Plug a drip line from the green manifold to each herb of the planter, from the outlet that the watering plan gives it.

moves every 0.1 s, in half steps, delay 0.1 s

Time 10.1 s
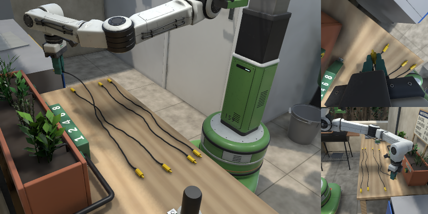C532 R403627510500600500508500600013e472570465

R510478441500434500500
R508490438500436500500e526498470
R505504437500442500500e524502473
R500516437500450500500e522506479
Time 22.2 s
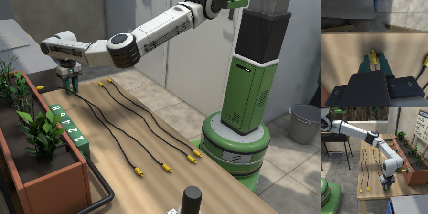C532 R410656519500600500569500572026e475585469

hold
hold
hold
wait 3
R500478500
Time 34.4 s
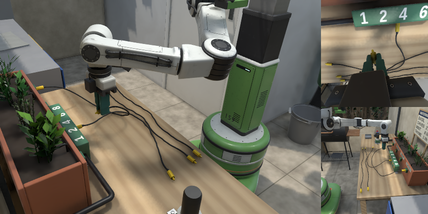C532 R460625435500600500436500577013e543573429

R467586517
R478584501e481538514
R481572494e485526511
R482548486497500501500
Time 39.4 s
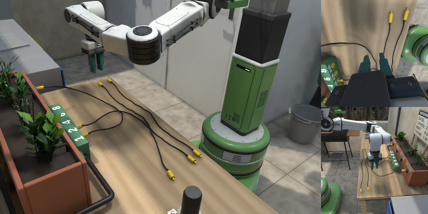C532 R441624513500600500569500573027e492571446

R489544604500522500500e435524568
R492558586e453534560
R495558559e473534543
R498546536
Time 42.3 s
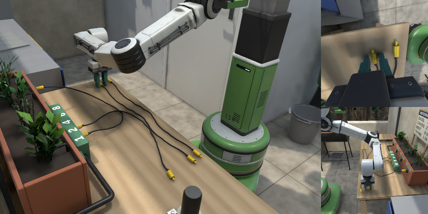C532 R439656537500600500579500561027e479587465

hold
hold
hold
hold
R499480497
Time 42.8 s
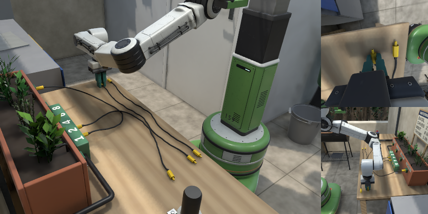C532 R439656537500600500579500561013e479587465

R499456497500496500500
R499428491500478500500
R498410480500458500500e500462478
R497402462500442500500
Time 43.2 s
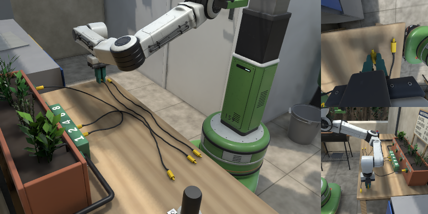C532 R439647536500600500575500566013e479584463

R496404446500436500500
R495418429501434498500
R493434413501432498500
R492456399500432500500e550478449
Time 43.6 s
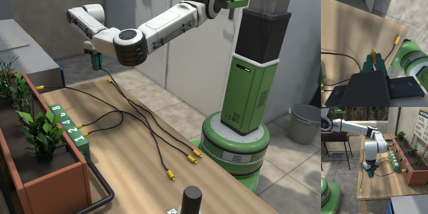C532 R438628525500600500539500592013e483577456

R492472390498432499500
R491486388500434500500
R491498388500434500500
R492504386498434499500
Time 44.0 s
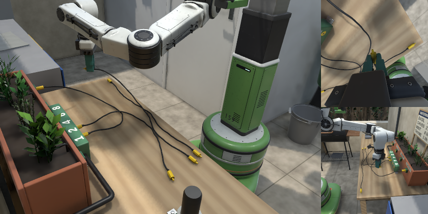C532 R436621503500600500490499599013e494574445

R491510388498436499500e551502472
R488528400500448500500e543508479
R486548414500464500500
R487570438
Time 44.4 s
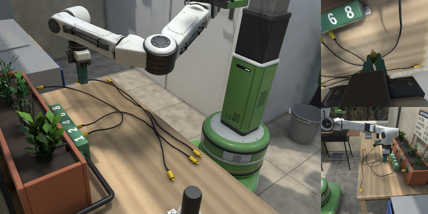C532 R434624479500600500447500585013e505576439

R487584460497496501500
R486582477
R486572488e497526512
R481548488
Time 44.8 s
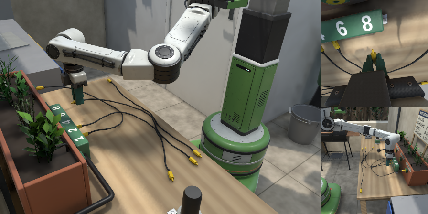C532 R431640469500600500441500581013e508584440

R478528484500500500500
R487510490
R494502498
hold
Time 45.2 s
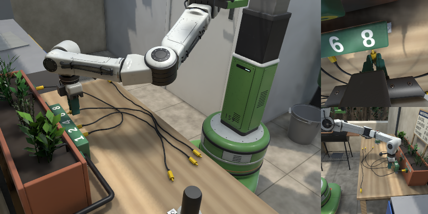C532 R427648467501600500441500581013e506586442

hold
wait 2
R494498498
R490498494
R488498493
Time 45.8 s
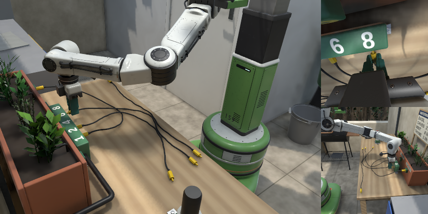C532 R426647466500600500441500581013e506585442

R489498491
R485500489
R483500489
R481500488
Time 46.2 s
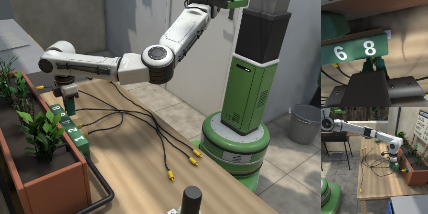C532 R424647464501600500441500581013e504585443

R480500485
R483500489
R489500491
R497500497
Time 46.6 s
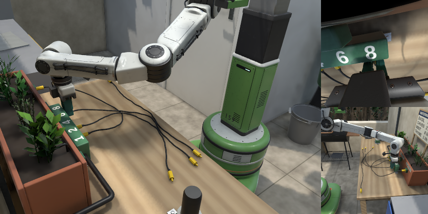C532 R422647464502600501441501581013e501584444

R503500503
R505498504
R505498504
hold
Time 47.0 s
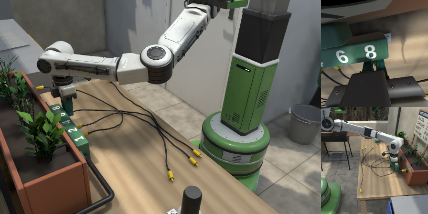C532 R422647463500600499441500581013e503585444

hold
R501498503
R500498500503500499514
hold
R500498500500500500500
hold
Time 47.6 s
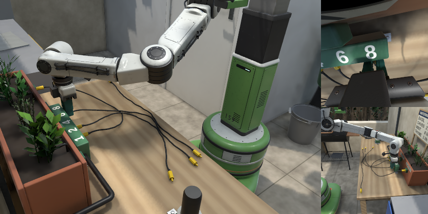C532 R422647463500600501441500581013e503585444

hold
hold
R502496501
R504478502
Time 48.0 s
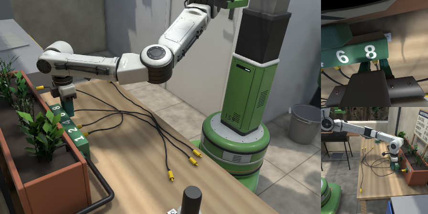C532 R422647463500600500441500581027e503585444

R509454504500498500500e505476487
R523426501500486500500e518466477
R544408494500472500500e535464469
R569412475500464500500e561472463
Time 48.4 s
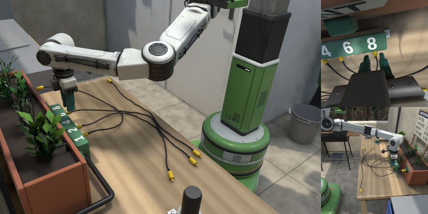C532 R425638464500600500438500578027e504581441

R588430455500462500500e586484460
R601458434501460498500e602492463
R607482426501460498500e613498469
R608496419501460498500e620484472
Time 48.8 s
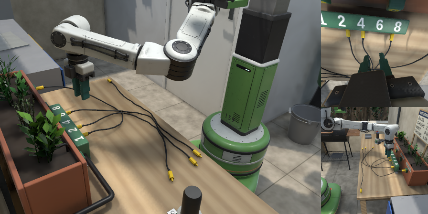C532 R442623455499600500419500559027e521577433

R608500419501460498500e616484482
R608500419501460498500e616494492
R608500419500460500500e616504503
R608500419500460500500e608504511
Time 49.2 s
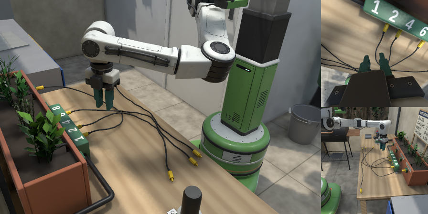C532 R464623438500600500405500532027e546575429

R605500420500460500500e600502516
R605500420501460498500e594500520
R606502419501460498500e586500523
R605510420500464500500e578504526
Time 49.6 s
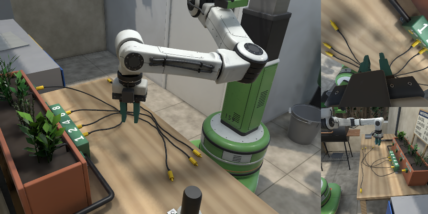C532 R487623421500600500400500503027e568575432

R602522423498470499500e571506528
R592542430498482499500e557514528
R579558442e541522526
R555562462e526524522
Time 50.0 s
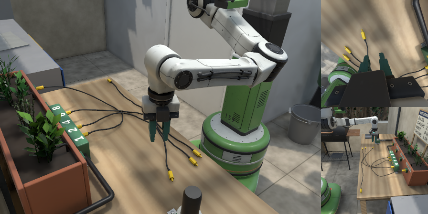C532 R508628404500600500402500482027e583577438

R533550479
R515528491
R503510497
hold
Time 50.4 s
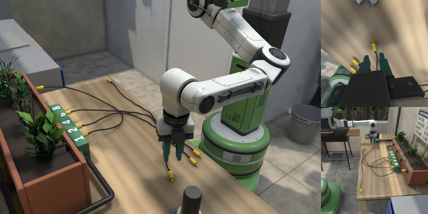C532 R516639399500600500402500482027e587581441

hold
R500498500
R500502500
R500518500
R498538499
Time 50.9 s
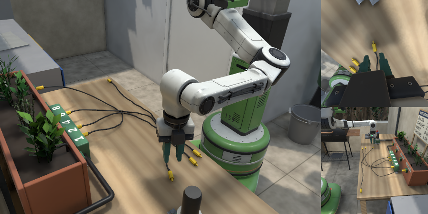C532 R516639398500600500402500482027e587581441

R498558499500498500500
R498568499
R498560499
R498542499e495514502
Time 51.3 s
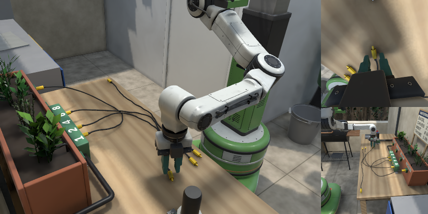C532 R516652398500600500402500481027e585587443

R500522500
hold
hold
R500500500500500500473
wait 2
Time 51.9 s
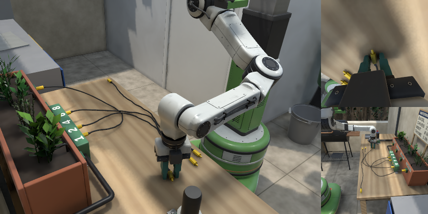C532 R516656398500600500402500481027e585589443

hold
hold
hold
hold
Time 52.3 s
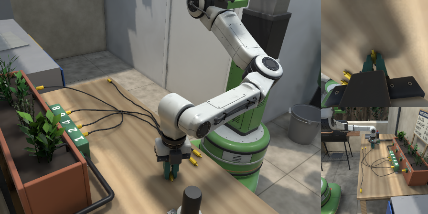C532 R516656398500600500402500481013e585589443

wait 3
R499502502
hold
hold
R499480502
R497456501500504500500
R492426499500522500500
R483408499500544500500
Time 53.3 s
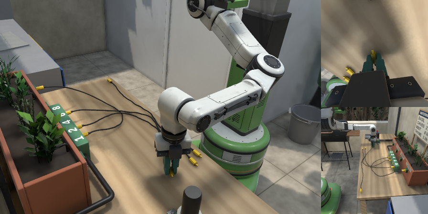C532 R515650398500600500401500484013e585588443

R465396501500558500500e482432466
R448398500500566500500
R425416497500568500500
R408436498500568500500
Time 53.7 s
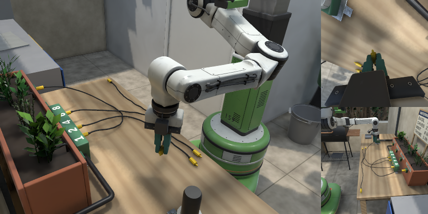C532 R507629398500600500404500527013e582575437

R394460499501568498500
R388482498500566500500e400472469
R388502494500560500500
R395516493499548502500
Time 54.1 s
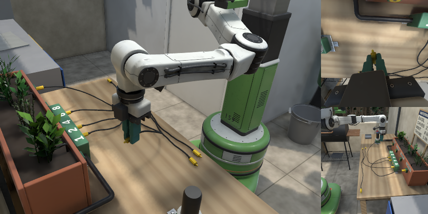C532 R484622398500600500428500569013e563568429

R416536489499528502500
R440550483
R458542480
R471524481
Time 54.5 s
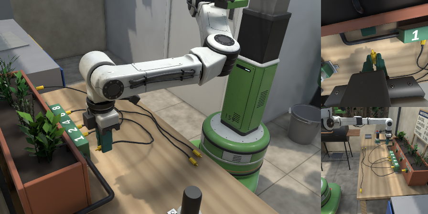C532 R468630395500600501441499581013e545569428

R486508487
hold
hold
hold
hold
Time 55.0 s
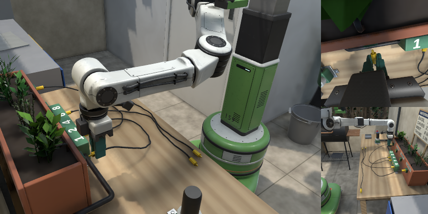C532 R465631393500600500441500580013e540570428

R493498495
R489496491
R487496490
R487498490
R485498489
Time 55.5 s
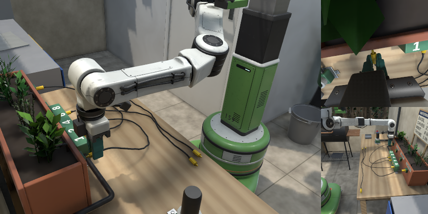C532 R463631391500600500441500580013e537570428

R483498489
R482498486
R480500485
R483500489
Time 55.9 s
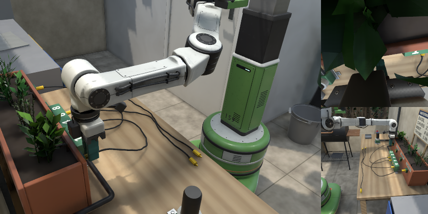C532 R461631390501600501441499580013e532569429

R487500490
R495500496e510492498
R504500502
R505498504497500503500
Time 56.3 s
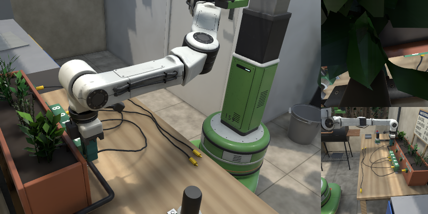C532 R460631389501600501441500581013e531568429

hold
hold
R501498503
R498498499500500500514
hold
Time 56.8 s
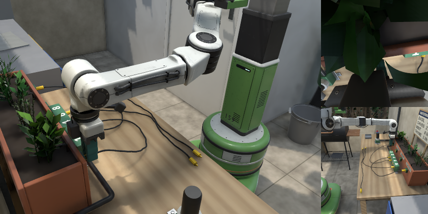C532 R460631389500600500441500581013e533568429

hold
hold
hold
hold
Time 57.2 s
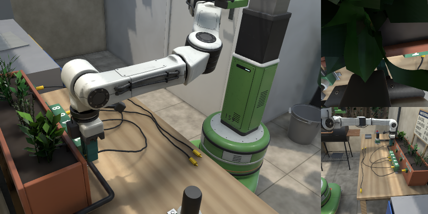C532 R460631389500600500441500581020e533568429

R502496501
R503482503
R507464505500498500500
R525454513501482498500
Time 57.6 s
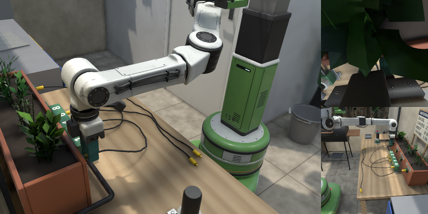C532 R460630389500600500441500581027e533568428

R547454522501464498500
R568466529502450501500
R582480532502442501500e595504501
R590494533500438500500e599508507
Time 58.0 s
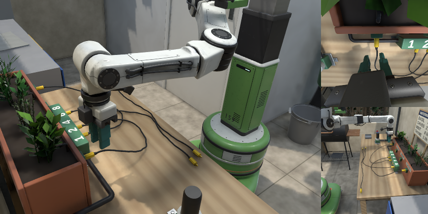C532 R469621393500600500424500565027e544566427

R591500532500438500500
R592504530502436501500
R592506530503436499500
R592506530503438499500e583522529
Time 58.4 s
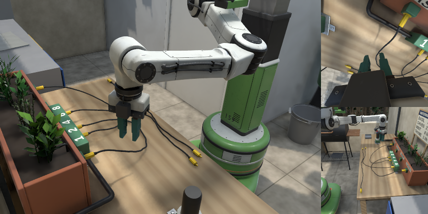C532 R488620400500600499403500525027e565569430

R592506530500438500500e586516534
R590508529500436500500e583520539
R590512529501438498500e580520542
R590522529503446499500
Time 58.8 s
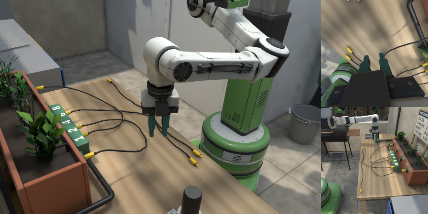C532 R507622406500600499402500479027e584573437

R592532530502456501500
R584548527500474500500
R572560524
R551558517e538526544
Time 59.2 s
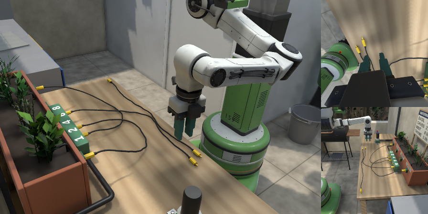C532 R526629412500600500414500449027e600580449

R532546511e523516529
R513526505
hold
hold
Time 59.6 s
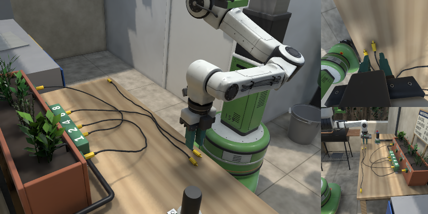C532 R534639414500600500414500449027e605585456

hold
hold
R500520500
R501540498
R500560500
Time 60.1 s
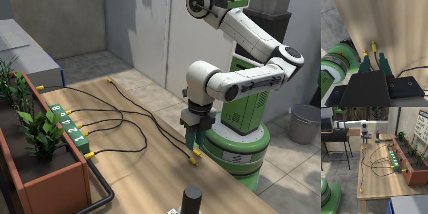C532 R534640414500600500414500449027e605585456

R500568500
R500560500
R500542500e496514505
R500522500
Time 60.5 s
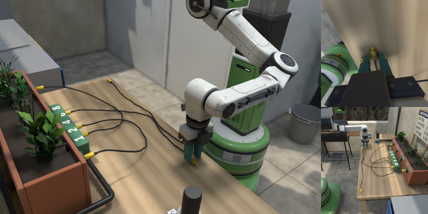C532 R534653414500600500414500449027e604592459

hold
hold
R500502500500498500474
hold
R500502500500500500500
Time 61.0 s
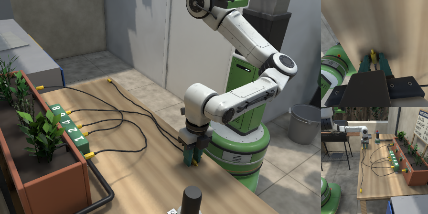C532 R534656414500600500414500449027e603593459

hold
hold
hold
hold
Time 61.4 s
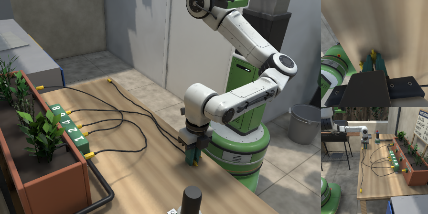C532 R534656414500600500414500449013e603593459

hold
R500482500
R497458501500502500500
R487428505500514500500
R474408511500526500500e498450469
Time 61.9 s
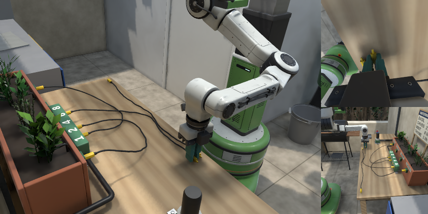C532 R534650414500600500413500450013e604591458

R455396518500536500500e485442457
R440398525500542500500e471446451
R419414533500544500500e450456444
R406434539502544501500e434460440
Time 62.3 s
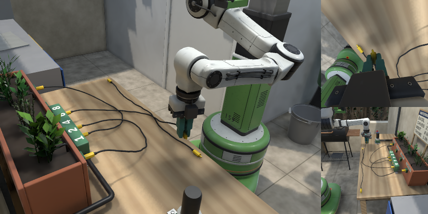C532 R523629418500600499403500476013e601580450

R393460544503544499500
R387478546500544500500
R382492548500544500500
R382498548500544500500e392494457
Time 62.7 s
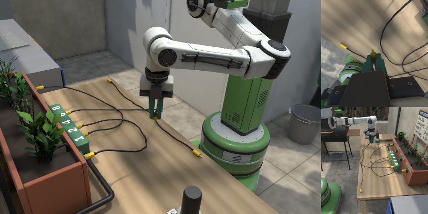C532 R500621428500600500400500508013e584574437

R382500548499544502500e389490464
R384500549499542502500e385494474
R384500549500542500500e382496481
R382500548500544500500e379490488
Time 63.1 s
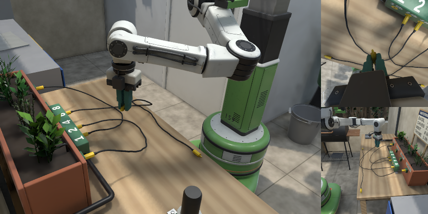C532 R475621438501600500408501539013e560573430

R383498546501544503500e382486496
R383498546501544503500
R383500546499544502500
R385502547499542502500
